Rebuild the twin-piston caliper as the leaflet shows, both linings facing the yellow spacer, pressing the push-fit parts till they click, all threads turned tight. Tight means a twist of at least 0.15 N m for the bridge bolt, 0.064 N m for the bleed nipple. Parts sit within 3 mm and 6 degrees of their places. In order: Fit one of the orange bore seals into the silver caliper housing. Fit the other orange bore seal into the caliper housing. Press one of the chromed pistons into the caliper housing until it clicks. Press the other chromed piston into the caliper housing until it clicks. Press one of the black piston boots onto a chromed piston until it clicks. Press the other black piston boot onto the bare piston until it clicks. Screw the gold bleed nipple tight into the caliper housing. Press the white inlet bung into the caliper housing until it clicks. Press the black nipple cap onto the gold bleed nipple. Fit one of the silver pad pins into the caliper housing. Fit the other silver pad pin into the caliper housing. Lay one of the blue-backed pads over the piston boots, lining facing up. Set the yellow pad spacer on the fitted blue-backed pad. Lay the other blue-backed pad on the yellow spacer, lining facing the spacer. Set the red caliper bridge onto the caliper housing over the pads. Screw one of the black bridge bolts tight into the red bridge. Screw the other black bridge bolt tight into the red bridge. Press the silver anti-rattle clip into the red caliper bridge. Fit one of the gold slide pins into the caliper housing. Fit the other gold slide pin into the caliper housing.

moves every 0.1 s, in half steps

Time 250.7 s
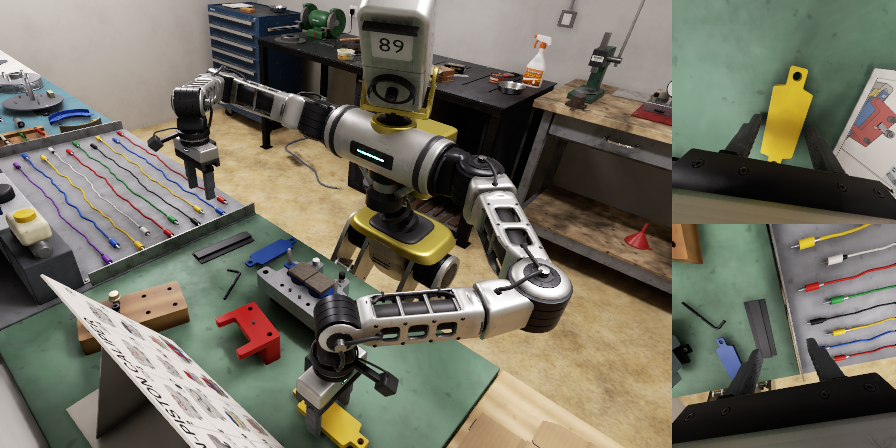C534 R427634472500600500427500568062e427591543 L507666351500600500435500424062e578605364

hold
hold
L501500502500500500477
hold
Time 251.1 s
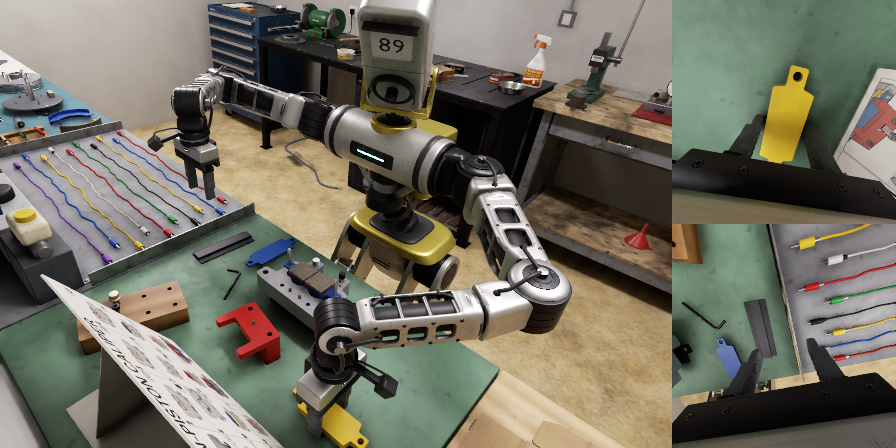C534 R427634472500600500427500568062e427591543 L507667351500600500435500424047e578606364

L500500500
hold
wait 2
L498472509
L495442522
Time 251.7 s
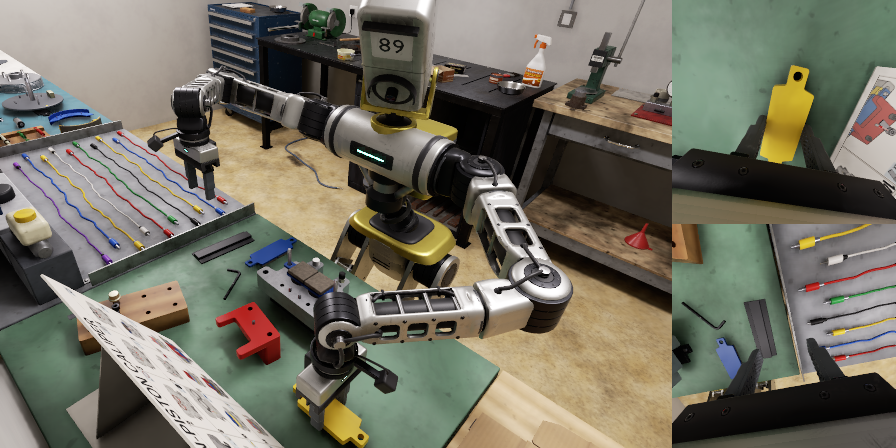C534 R427634472500600501427500568062e427591543 L507665352500600500435500424047e578605364

L491426546498502501500
L489428569
L485434585
L483442593502502499500
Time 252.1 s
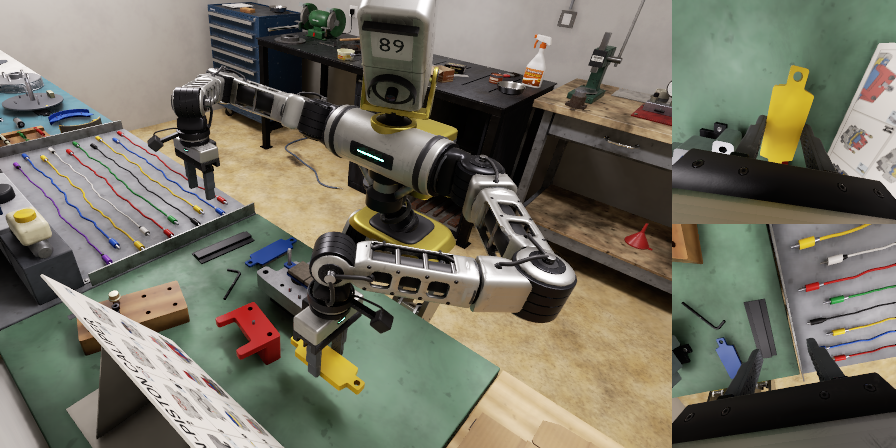C534 R427634472500600501427500568062e427591543 L504648368500600499434499424047e577600363

L483450600
L483456600e459476502
L481458602502502499500e455474503
L481460602e446472508
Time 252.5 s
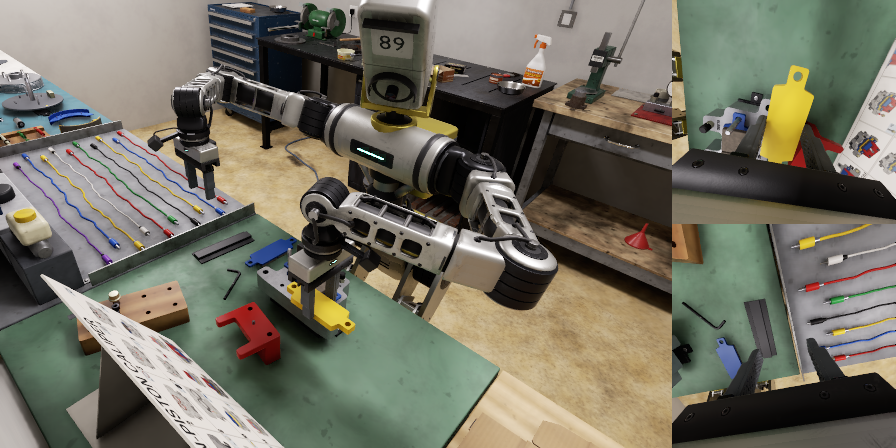C534 R427634472500600501426500568062e427590543 L500638390500600500433500425047e569595364

L481464602e439476512
L481464602e436476515
L484470595502502499500e437474519
L486482582
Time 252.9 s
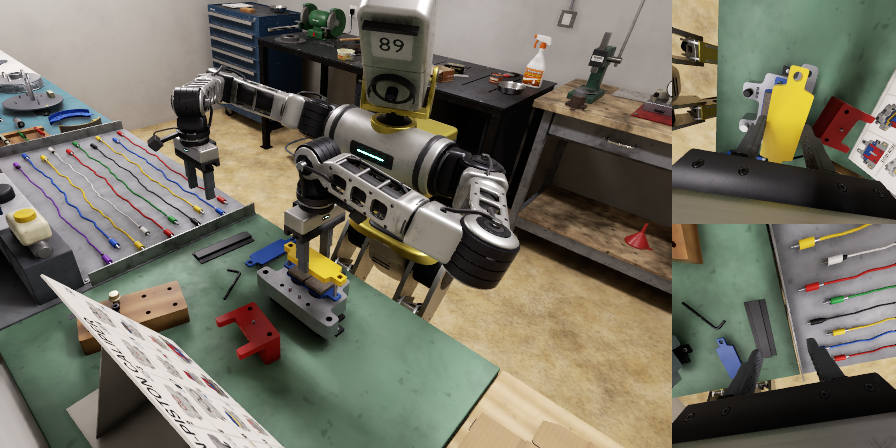C534 R427634472500600500427500568062e427591543 L497632411500600500433500426047e555589367

L491504552
L495520522
L499518504
hold
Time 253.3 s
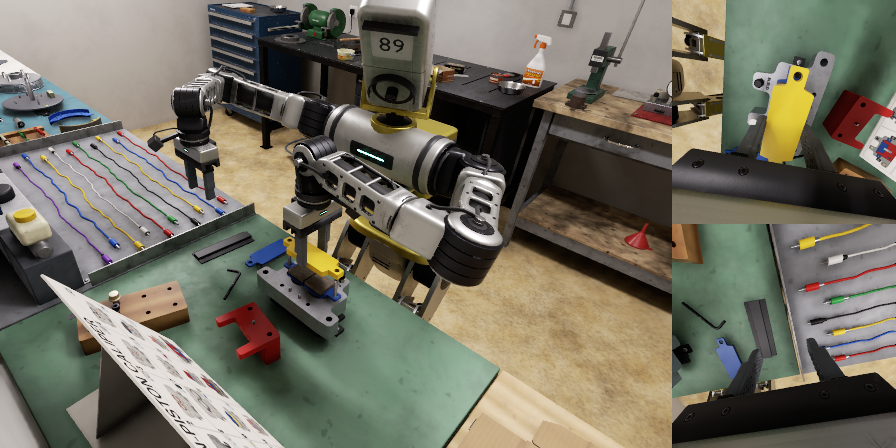C534 R427634472500600501426500568062e427591543 L496634416500600501433501426047e550589369

hold
hold
L499508498
L499514498
L500514500
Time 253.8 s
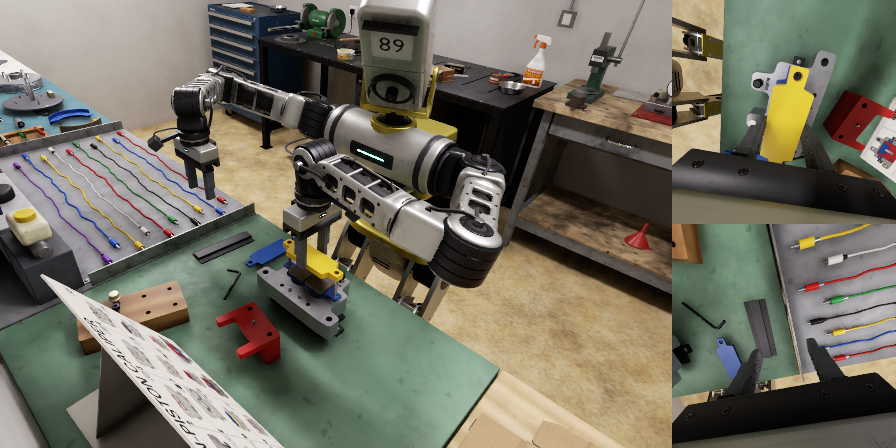C534 R427634472500600500427500568062e427591543 L496636415500600501433501426047e550590369

L500510500
L500510500
L500508500
hold
